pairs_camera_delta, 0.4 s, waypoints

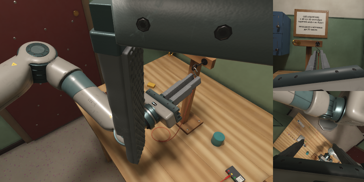R 66 65 147, 4 72 69, -95 -19 26, 128. L 176 -34 547, 78 -58 25, 54 41 -74, 17. Camera 1520, -5 -72 -69

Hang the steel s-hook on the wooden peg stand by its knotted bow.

R: position x=+0 y=+0 z=+0 rotation rx=+0.0 ry=+0.0 rz=+0.0 | L: position x=-2 y=-1 z=+5 rotation rx=+7.0 ry=-5.0 rz=+2.5 grip=-17
